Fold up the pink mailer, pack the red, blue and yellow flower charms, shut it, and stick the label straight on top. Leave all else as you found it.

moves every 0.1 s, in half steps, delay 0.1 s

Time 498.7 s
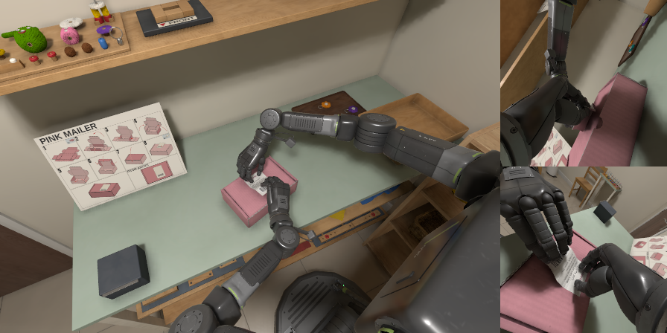C554 R498686370503600493425498434024t516527624i521566626m504566625r488567622l472569609e584631366 L512683355466561572472566430000t515458623i520450625m504446626r488446621l473451610e470648246

Rt499500500 Lt504491497i500512495m501510495
hold
hold
Lt502495499i498505498m500505498
Rm500500501 L501512501t499500500i498500500m499500500
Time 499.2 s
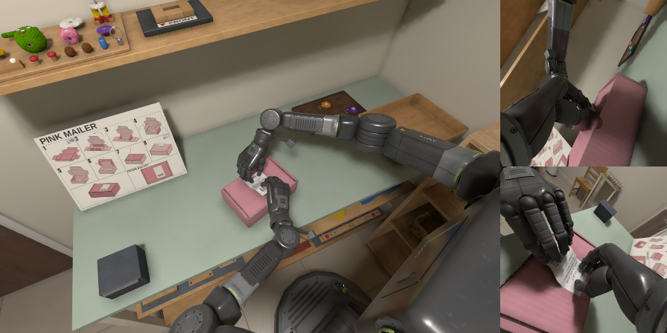C554 R498686370503600494425498434024t515527624i521566626m504566625r488567622l472569609e584631366 L512683355466561572472566430000t515458623i523451625m504446626r488446621l473451610e470648246

Lt500501500i499498500m500499500r500499500l500499500
L499510501t501502500i500498500m501498500r500498500l500498500
Rt499500501 L499508501497500500500t501504501i500498500m501498500r500497500l500497500
L500506503t501505501i500498500m500497500r500496500l500496500
L501504501t501514501i500487500m500490500r500491501l499488500
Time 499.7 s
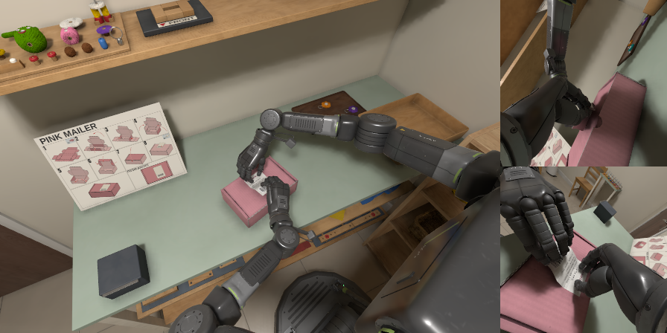C554 R498686370503600493425498434024t516527625i521566626m504566625r488567622l472569609e584631366 L512683355466562571472565430000t515458623i522447626m504444626r488444621l473449610e470648246

Rt498500500 Lt501519501i499484499m500488499r500491501l499485500
Rm501501500 Lt501522502i499490500m500487500l500491500
Lt502520502m500497500l501493500
Rt496498500 L500498500t500512501m500502501
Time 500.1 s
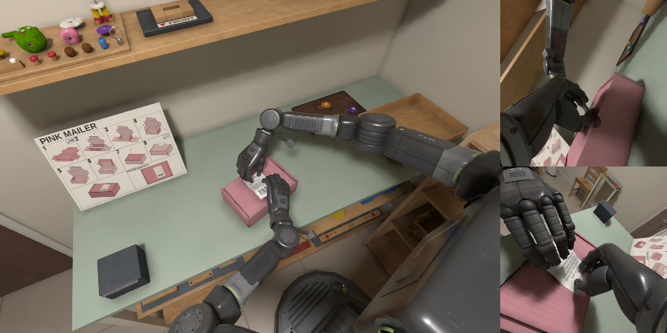C554 R498686370503600493425498434022t517529625i521566626m504566625r488567622l472569609e584631366 L512684355467562571472565429027t516475624i521433625m504432625r488435622l472435610e470648247

Rt496497500 Li500501500
Lm500502500
Rm499501501 Lt500505501
Rt496496501 Lt499504501
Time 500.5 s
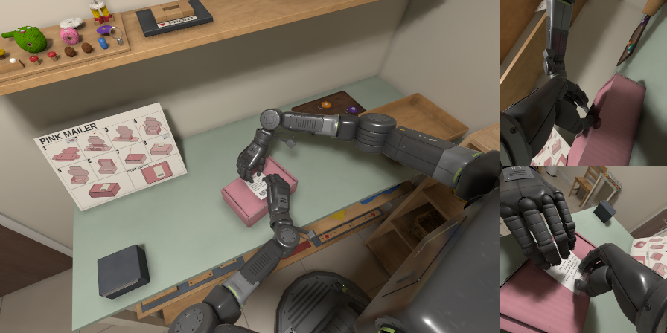C554 R498686370503600493425497434023t516529624i521566626m504566625r488567622l472569609e584631366 L512683355467562571472565429029t516478624i521434625m504435625r488434622l473432610e470648247

Lt499503501
Rt496496500
Rm500502501 Lt500502501
Lt500501501
Rm500503501 L503496491
L509492481t500501501
L515488470t500499500
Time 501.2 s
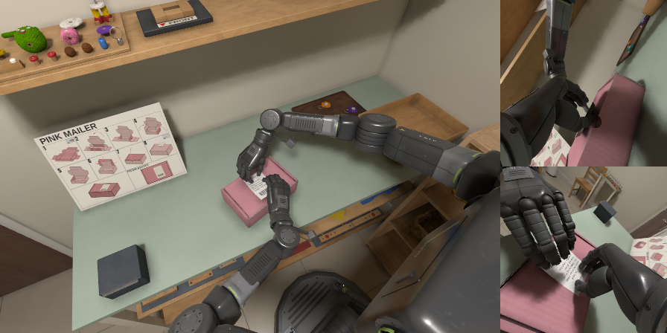C554 R498686370502600493425497434024t515527624i521566626m504565625r488567622l472569609e584631366 L513683354466563570472565429028t515478625i521434625m504435625r488434622l473432610e470648246

Rm500504501 L515486464t500495500
R504502501t497496501 L495476459t500494499
R504494501 L466464457
R504486498t498496501 L441456455
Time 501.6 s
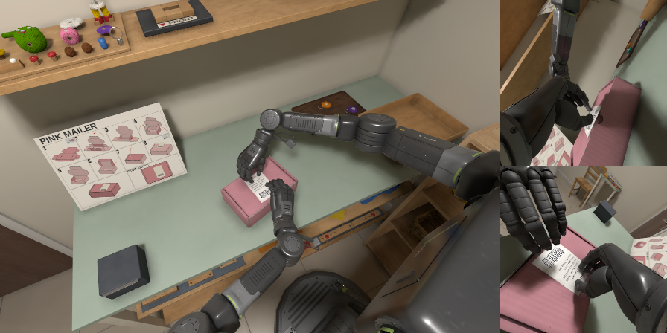C554 R498686370503600493425498434025t513527624i521566626m504567625r488567622l472569609e584631367 L513680346467563571472565429024t515473625i521434625m504435625r488434622l473432610e467645239

R504480496t500498501 L428456454
R507482493t502502500m500498500e509488508 L419460451
R512490490t503503500 L414464449
R516496483t502503499m500498499 L409470450
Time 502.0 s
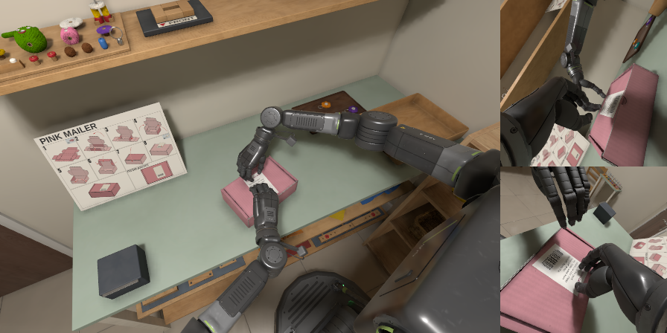C554 R498684369503600493425498434028t513525625i521566626m504568626r488567622l472569609e586629368 L498672337467562571472565429022t515472624i521434625m504435625r488434622l473432610e461634222

R522498477 L404474453
R525498474 L403480455
R526498472 L405484457
R519498480 L437492471
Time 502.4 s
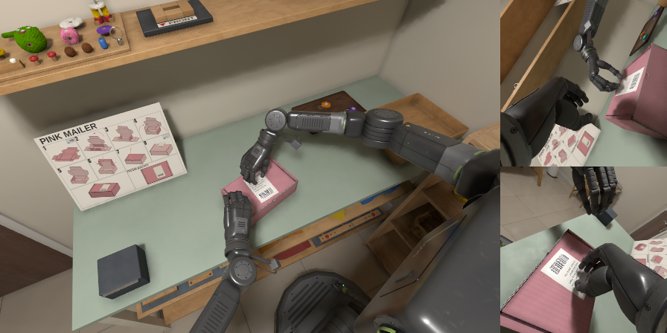C554 R502683365503600493425498434025t514527624i521566626m504567625r488567622l472569609e591630370 L480667329467562571472565429022t515472624i521434625m504435625r488434622l473432610e460627209

L476496488
R504498498
hold
hold
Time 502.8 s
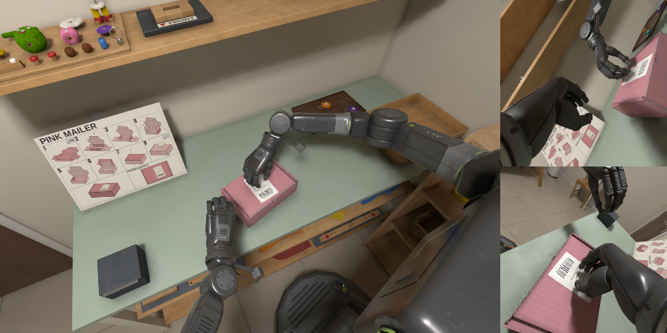C554 R504683362503600493425498434025t515527624i521566626m504567625r488567622l472569609e594631371 L472666325467563571472565429022t515472624i521434625m504435625r488434622l473432610e462624203

hold
hold
hold
R504498498
hold
